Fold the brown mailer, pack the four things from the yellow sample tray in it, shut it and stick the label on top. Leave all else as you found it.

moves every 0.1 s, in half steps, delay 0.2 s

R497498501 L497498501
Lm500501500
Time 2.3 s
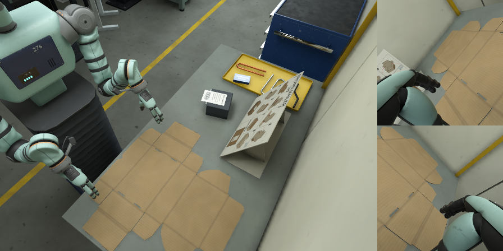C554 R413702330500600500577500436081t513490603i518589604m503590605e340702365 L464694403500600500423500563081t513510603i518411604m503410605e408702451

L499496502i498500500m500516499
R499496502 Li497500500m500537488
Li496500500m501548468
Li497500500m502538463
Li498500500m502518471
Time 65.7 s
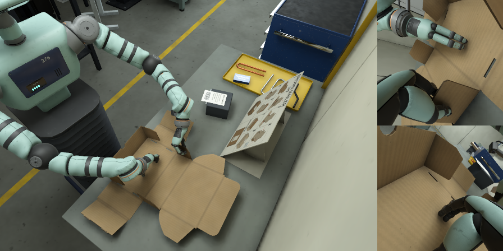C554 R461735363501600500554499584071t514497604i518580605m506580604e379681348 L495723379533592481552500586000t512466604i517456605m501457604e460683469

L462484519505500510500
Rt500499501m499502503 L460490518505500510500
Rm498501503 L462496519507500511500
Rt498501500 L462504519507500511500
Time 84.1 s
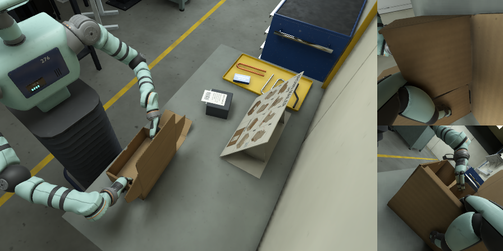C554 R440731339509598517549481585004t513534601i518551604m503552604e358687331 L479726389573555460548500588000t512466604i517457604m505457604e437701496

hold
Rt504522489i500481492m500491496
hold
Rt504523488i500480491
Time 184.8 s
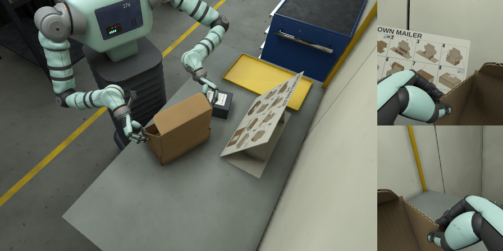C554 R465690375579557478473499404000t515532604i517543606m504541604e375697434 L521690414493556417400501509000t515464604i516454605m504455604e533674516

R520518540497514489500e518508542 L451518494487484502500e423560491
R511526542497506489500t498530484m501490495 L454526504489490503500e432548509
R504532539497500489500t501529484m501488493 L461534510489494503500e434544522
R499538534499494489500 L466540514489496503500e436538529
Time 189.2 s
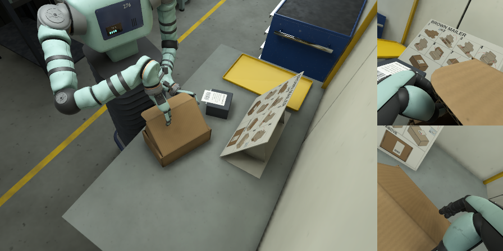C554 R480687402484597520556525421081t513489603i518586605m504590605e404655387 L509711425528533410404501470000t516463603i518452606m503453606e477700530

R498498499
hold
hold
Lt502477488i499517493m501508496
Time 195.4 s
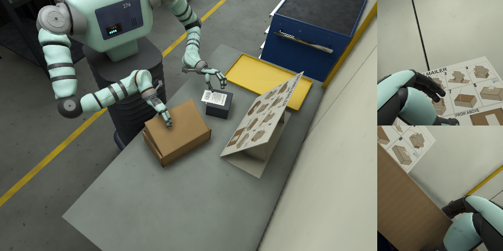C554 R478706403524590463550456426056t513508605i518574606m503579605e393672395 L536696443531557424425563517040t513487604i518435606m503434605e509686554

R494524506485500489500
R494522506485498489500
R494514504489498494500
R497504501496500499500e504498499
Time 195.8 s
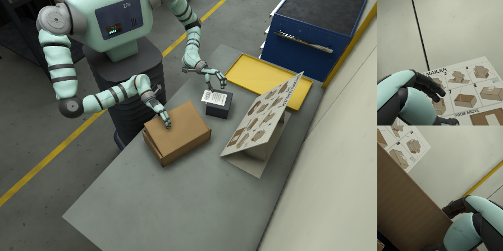C554 R477710404531583454547445431055t513509605i517574605m504578605e392675398 L536696443531557424425563517040t513487604i518435606m503434605e509686554

R498500499
hold
R497498501504500501500t500503500i500495500
R496494507519502513500t500501500i500498500
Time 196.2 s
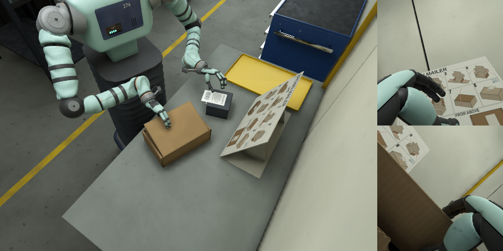C554 R477710404532582453547443432055t513509605i517574605m504578605e392675398 L536696443531557424425563517040t513487604i518435606m503434605e509686554

R492492512534502524500t500499500i500501500m500501500
R491496514536500525500t500499500m500501500e500494494
R492502512533498521500t500499500i500499500m500501500e504492493
R492504510531500521500t500498500i500499500m500501500e504494495
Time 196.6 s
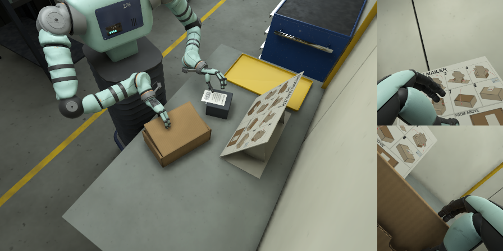C554 R476710406519594470552465422061t513507605i517579605m503580605e392674397 L536696443531557424425563517040t513487604i518435606m503434605e509686554

R493506508531500521500t500493500i500502501m500504500
R496504505531500521500t500492500i500503501m500504500
R499502502529500520500 L497498501
R501502498528500518500i501501500
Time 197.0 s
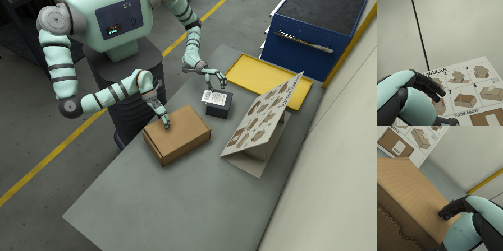C554 R475712409502600496556496417071t513500605i517582606m503586605e393673397 L536695443531557424425563517040t513487604i518435606m503434605e509686554

R501504498524500516500
R501506498517500512500i501499500
R499508497511500506500i500498500m500498501
R497508501m501498501
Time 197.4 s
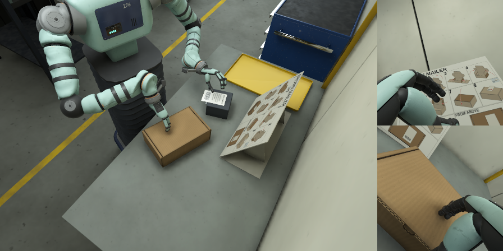C554 R475713408492599511555513418074t513498605i518582606m503587605e395672396 L536696443531557424425563517040t513487604i518435606m503434605e509686554

R497510503
hold
R497510501503500503500m501497502
hold
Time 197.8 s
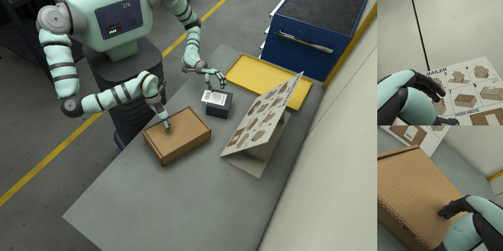C554 R475713408492599511555513418073t513498605i518580606m503587604e395672396 L535696443531557424425563517040t513487604i518435606m503434605e509686554

hold
R495474496504496501500t500502500i500498500m500494502e499484485 L467498516523486499500t500497500i500503500m500503500
R494444485504488501500t500507500i500493500m500490501 L434500533545474498500t500495500i500505500m500505500
R490446454501466496500t500511500i500489500m500489500 L422500537554470497500t500495500i500505500
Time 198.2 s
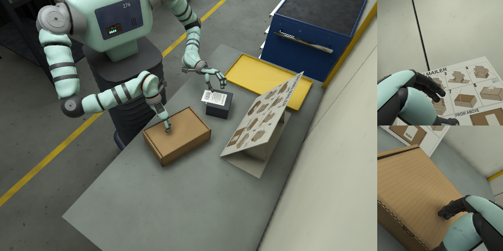C554 R475711408491599511556514418071t513498605i518580606m504584606e395670395 L533696445534562429424562518039t513486604i518435606m503435605e506687554

R485464425497444491500t500510500i500489500m500490499 L420500539554468495500t500496500i500506500m500505500e400546452
R481476405496432488500t500510500i500490500m500489500 L420500539554468497500t500496500m500504500e394540446
R482484395494426487500t500510500i500490500m500488500 L427502535551470498500t500498500m500501500
R483486393492422487500t500509500i500495500m500489500 L457502522534482499500t500492499i500505499m500502500
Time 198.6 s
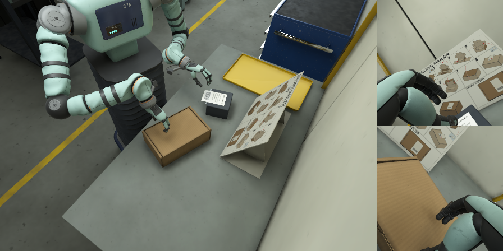C554 R472703391493600506586509450045t513511605i518567606m503570605e384661386 L515697455549583473420555524026t513480604i518442606m503441605e486697545

R485486400492428487500t500503500i500495500m500494500 L485500508t500501500i500501500m500501500
R494488437495456490500t500503500m500497500 L499498504t500495499i500504499m500503499
R499492478t500503499i500495499m500498499 L503498505t500502500i500498500m500501500
Rt500502500i500499500m500499500
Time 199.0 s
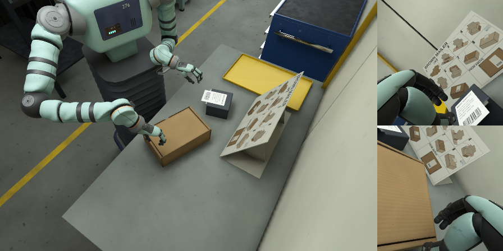C554 R470701373499600500599501490032t513517605i518561606m503561606e374653382 L512698457550585484419553525021t513477604i518445605m503443605e477699540

Lt500502501m500499501
hold
Ri500501500
hold
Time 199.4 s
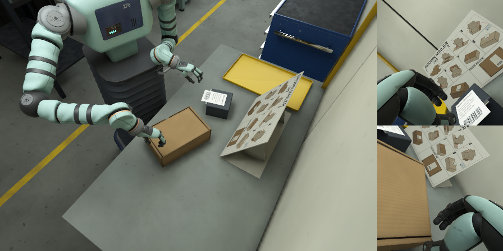C554 R469701373500600500599500489030t513518605i518560606m503561605e374653382 L512698457550585484419553525024t513479604i518443605m503442606e477699541

L501498503
hold
hold
hold
L504526501496498482500
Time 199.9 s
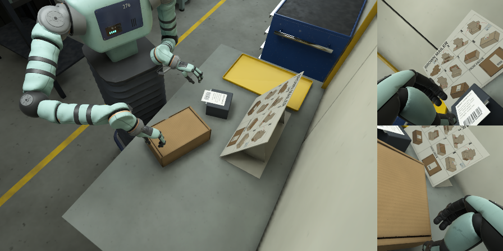C554 R470701373500600500599500489030t513518605i518561606m503561605e374653382 L512698457550585484419553525024t513479605i518443605m503442606e477699541

L506554500489498465500
L506566500486500460500e532492519
L506566500488500460500e524496504
L508560501489500463500e511502491
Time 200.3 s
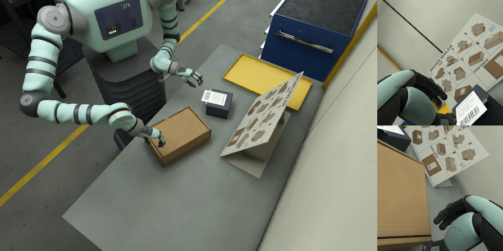C554 R470701373500600500599500489030t513518605i518561606m503561605e374653382 L514709457570568479435573520024t513479605i518443605m503442606e482697544

L509552499490500467500e506504483
L514534496492500479500e506504483
L521516494497500491500
L525506494
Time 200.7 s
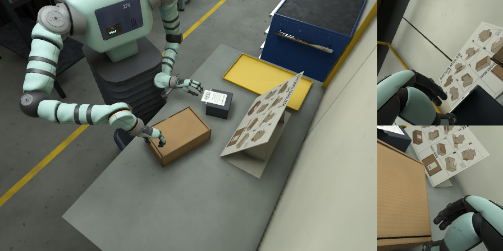C554 R470701373500600500599500489030t513518605i518561606m503561605e374653382 L517719456583550475452586514024t513479605i518443605m503442606e484698541

L527500494
L527498496
L525498496
L514498496
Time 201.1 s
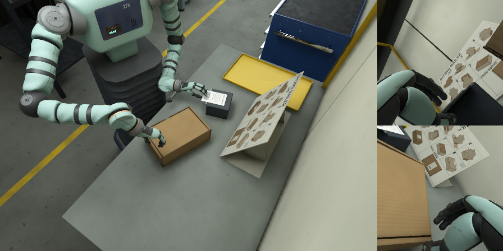C554 R470701373500600500599500489030t513518605i518561606m503561605e374653382 L522719454583550476452587514024t513479605i518443605m503442606e487698540

hold
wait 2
Lt500494500i500504500m500506500
hold
Lm500506500
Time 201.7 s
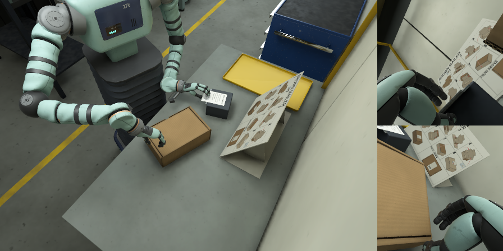C554 R470701373500600500599500489030t513518605i518561606m503561605e374653382 L524719453583550475452586514024t513479605i518443605m503442606e488698539

Lt500495499i500504500m500506499
Lt500495500i500504500m500506500
Li500504500m500506500
Lt500497500i500505500m500505500
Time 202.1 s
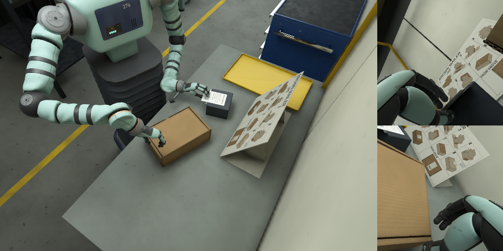C554 R470701373500600500599500489030t513518605i518561606m503561605e374653382 L524719453583550475452586514009t513471604i518448605m503451605e488698539

Lt499496500i500504500m500501499
Lt499495500i500505500m500500499
Li500505500
Li500501500m500502500
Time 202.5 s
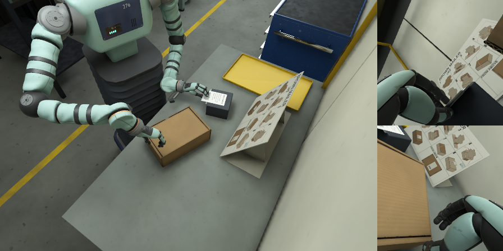C554 R469701373500600500599500489030t513518605i518561606m503561605e374653382 L524719453583550475452586514003t513468605i518453606m503452606e487698539

Lt501494498i499505498m500504499
Lt502488495i499509496m501506498
Lt502484493i499512495m501507497
Lt502486494m501507496
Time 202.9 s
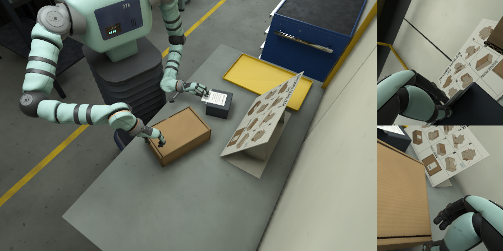C554 R469701373500600500599500489030t513518605i518561606m503561605e374653382 L524719453583550475452587514001t513466605i518453606m503452606e487698539

Lt501488494
Lt501489495m500508496
Li498511495
Lm500507497
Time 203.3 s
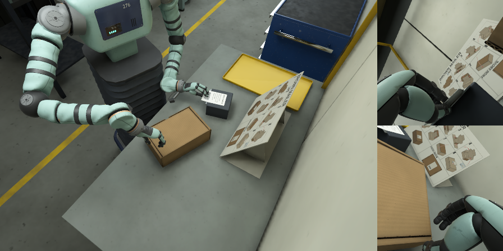C554 R470701373500600500599500489030t513518605i518561606m503561605e374653382 L524719454583550475452587514000t513464603i519454605m504453605e488698539

L497496503
L492488506
L485478508
L476466509
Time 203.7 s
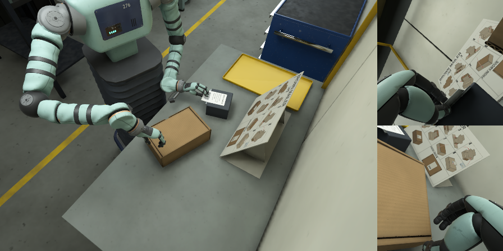C554 R470701373500600500599500489030t513518605i518561606m503561605e374653382 L524718453583550475452586514000t513464603i517455605m504454605e488698540

L473458510
L473456510
L476452509
L477446507e502498507
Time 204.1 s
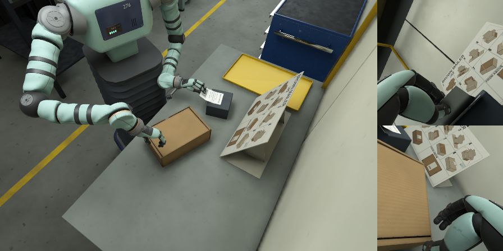C554 R469701374500600500599500489030t513518605i518561606m503561605e374653382 L518710455583551475452586515000t513464603i517456604m504455604e485697543

L476440509
L473434510499500497500
L479448508
L490474505
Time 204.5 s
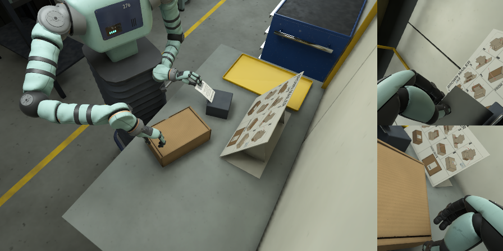C554 R470701373500600500599500489030t513518605i518561606m503561605e374653382 L514699457583551475451586515000t513464603i517456604m504455604e485697544

hold
hold
hold
hold
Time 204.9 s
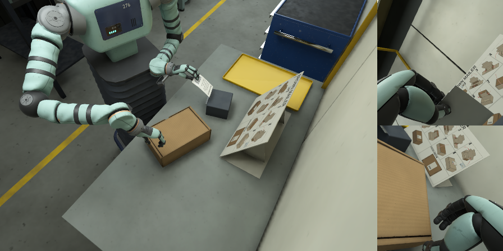C554 R470701373500600500599500489030t513518605i518561606m503561605e374653382 L512694457583550475452587514000t513464603i517456604m504455604e484697544

R501498504 L479492461500514500500
R503500505 L459488421500530500500e528506446
R505502504 L453488406500534500500e534506435
R505502504 L454488405500534500500e530502434
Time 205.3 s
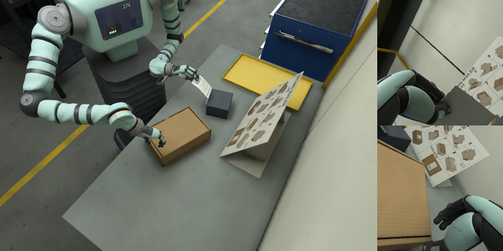C554 R470701374500600500599500489030t513518605i518561606m503561605e374653383 L509694451581550469453587518000t513464603i517456604m504455604e487698538

R504500508 L454486405500536500500e528500434
R504498508 L453484406499538502500e527496431
R504500508 L452486408499536502500e527492431
R504500508 L453486406500536500500e526488427
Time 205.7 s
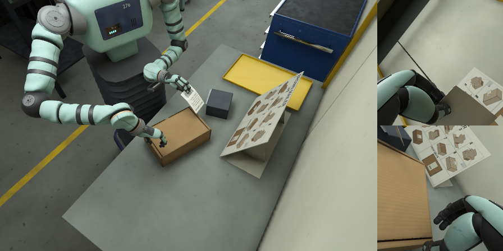C554 R471702374500600500599500489030t513518605i518561606m503561605e375654383 L499692429571550450460587529000t513464603i517456604m504455604e492698523

R502500507 L455486407500536500500e526484427
R503500505 L458490412499534502500e525480432
R504500506 L469500435499526502500
R504500506 L482514465499516502500
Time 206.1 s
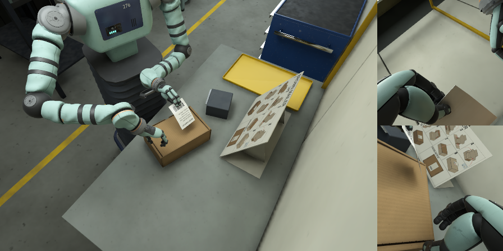C554 R472703375500600500599500489030t513518605i518561606m503561605e376654383 L487689406554550432469587539000t513464603i517456604m504455604e497695507

R504500508 L490524486500510500500
R504500508 L496528499500504500500
R504500508500498500500 L498530506
R504500506 L497532509
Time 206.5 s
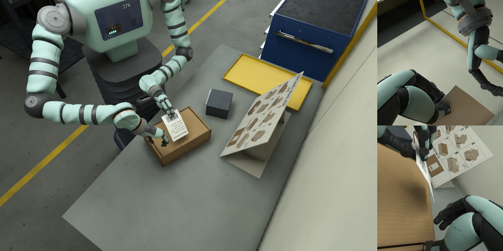C554 R473703376500600500599500489030t513518605i518561606m503561605e377655383 L484694400549550428472587541000t513464603i517456604m504455604e497694504

R504500506 L494530511503502503500
R504500506 L491528514508500507500
R504500506 L490526518510500508500
R510500509 L490524518511500506500t500489496i500508496e497504509
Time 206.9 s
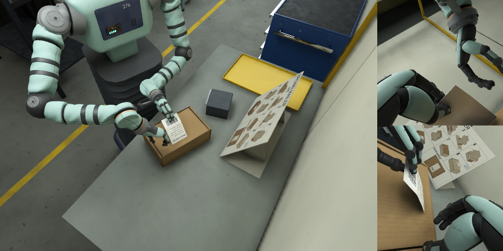C554 R473704377500600500600500490030t513518605i518561606m503561605e378655383 L483701402548552429471586543000t513464603i517456604m504455604e495695507

R531506527 L491524516511500506500
R556514546 L491524514510500508500
R568516554 L494522513510500508500
R565518553 L496518511508500507500
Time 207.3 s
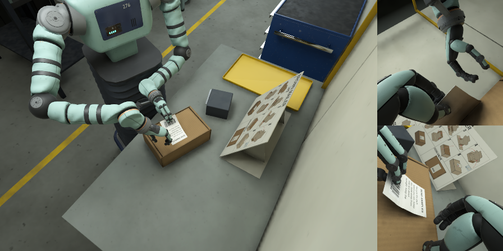C554 R478706381500600500600500490030t513518605i518561606m503561605e385658385 L481707405545559434467580549000t513464604i518456604m504455604e494696509

R546520539 L497510508
R524522523
R507526511
R501526504
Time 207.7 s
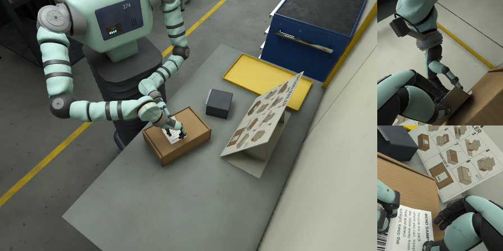C554 R491712390499600500600501490030t513518605i518561606m503561605e395662389 L480711407543564437464577553000t513464604i518456604m504455604e493697510

R499514502
L499498502
hold
R497510501t500501499
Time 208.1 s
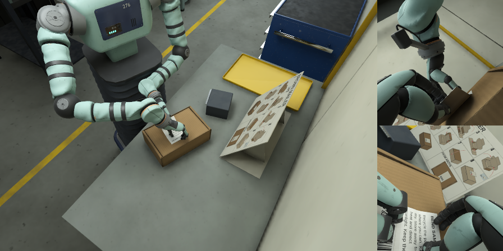C554 R491714390500600500600500490030t513518605i518560605m503560605e395663390 L480711407543564437464577553000t513464604i518456604m504455604e493697510

Ri500502500 Lt500492496i499505498m500503498
Rm500502500 Lt500497499i500502499m500501499
Rm500502501 Lt500501500i500499500m500499500
R497508501499500502500m500503501 Lt500501500i500499500m500499500
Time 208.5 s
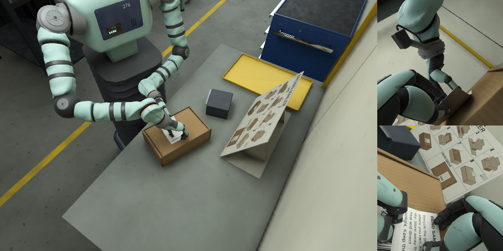C554 R491714390501600500600499490029t513518604i518559605m503559604e395664390 L480711407543564437464577553000t513464604i517456604m503455604e493697510

Ri500503501 Lt500502500i500498500m500498500
Rt500500501m500503502 Lt500503500i500497500m500497500
R497508501 Lt500507500i500494500m500494500
Rm500504502 Lt500509501i500494501m500494501
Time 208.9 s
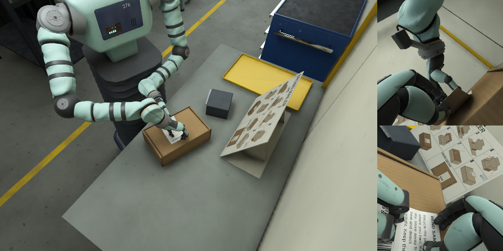C554 R491714390501600500600499490029t513518604i518560605m503560604e395664390 L480711407543564437464577553000t512466604i518454604m503454604e493697510

Rt500499500i500503501 Lt500510501i500495501m500495501
Lt500508501
Ri500504501 Lt500506500
Li500499500
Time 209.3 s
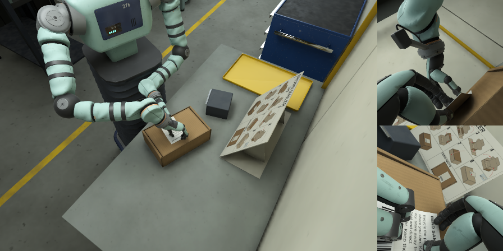C554 R491714390501600500600499490028t513519604i518560605m503560605e395664390 L480711407543564437464577553016t513475605i518448605m503447605e493697510

Rt500499500m500505502 L498498506t501500500
L491498516t500497500
L482498528
L480498534t500497500
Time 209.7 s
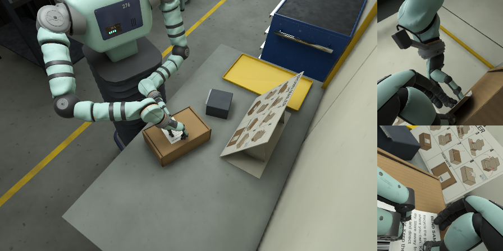C554 R491714390501600499600499490029t513518604i518560605m503560605e395664390 L479711408543564437464577553019t513478605i518447605m503447605e492697511

Ri500505501m500505502 L482496536
L503492537504506501500e522498530
R497506501m500505502 L528486537509512505500e555488537
R499490504501504503500 L555478537513518506500e582476546
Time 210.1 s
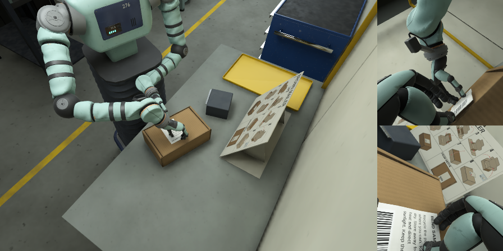C554 R491714390501600499600499490030t513518604i518561605m503561605e395664390 L476711416542565437464576555016t513475605i518447605m503447605e493698518

R494474511501512503500 L575472540516520508500e601462550
R481474532499536502500i500499500m500501500 L584470540518522508500e610446549
R467486550499558502500i500497499m500497498 L583468536518522508500e610430543
R465496549500560500500i500496499m500496498 L584464528518520508500e606416529
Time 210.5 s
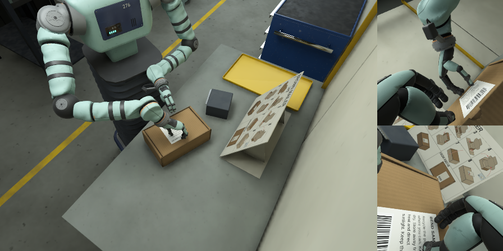C554 R489711393500600500597500477034t513518604i518564606m503565607e393665390 L490706424528575440470566568016t513475605i518447605m503447605e514690528

R470506539498548499500m500497499 L587462516523516508500e602404517
R484520524498528499500 L594462504525514506500e596392504
R496528507499510502500 L596460496527514507500e585380497
R498520499 L597460494529512508500e574372493
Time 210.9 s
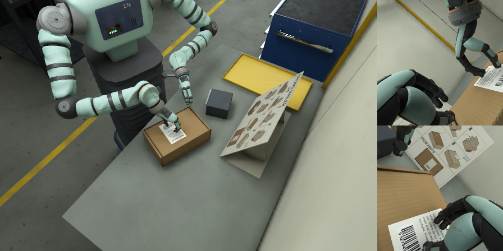C554 R484712401501600500584499446031t513518604i518561605m503561605e391673396 L507700428517584448476554580016t513475605i518447605m503447605e536669533

L597460494527510507500e560368490
L597460494527512507500e546370490
Ri500502501 L590460494527510509500
L556470497517506506500
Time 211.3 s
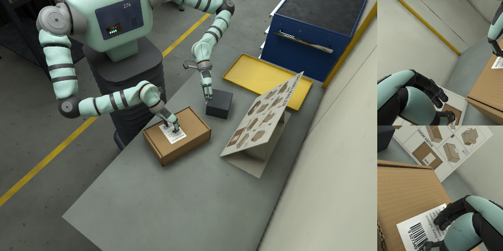C554 R484714402500600499583499445030t513518604i518560605m503560605e392674397 L531691428507594468483533593016t513475605i518447605m503447605e550641531

L519486500506502502500
Rm500502501
hold
Ri500502501
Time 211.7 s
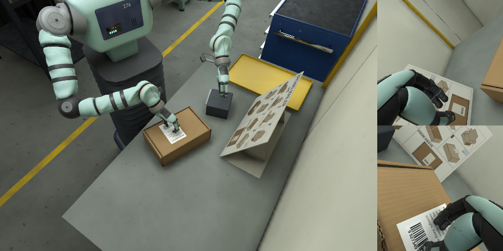C554 R484714402500600499583499445030t513518604i518560605m503560605e392674397 L538688427504597474485526595016t513475605i518447605m503447605e551631530

hold
L496498499
L494498498
Ri500503500
L498498499
hold
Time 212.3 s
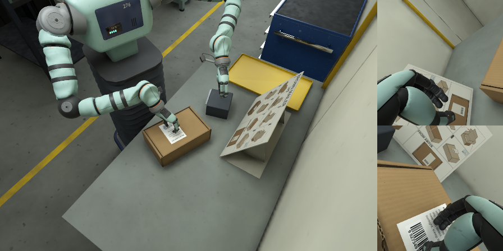C554 R484714402501600499583499445030t513518604i518560605m503561605e392674397 L538688427504597474484526595016t513475605i518447605m503447605e551632529

hold
R494472498t500494500i500510501m500508501 L498498499
R491440495502500501500t500490500i500516500m500514500
R477430480499498497500t500491500i500510500m500510500
R459440465496498494500i500503499m500504499
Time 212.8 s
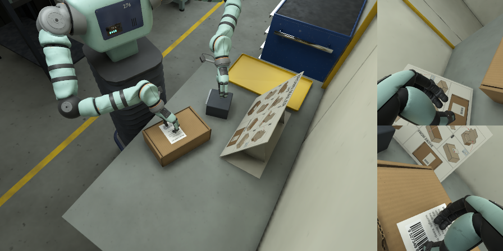C554 R483708401500600500583500445041t513514604i518568606m503567606e391672395 L538688427504597474484526595016t513475605i518447605m503447605e551632529

R441454449495498490500i500498500
R428466436494498487500
R425470429491498489500
R425470427491498489500
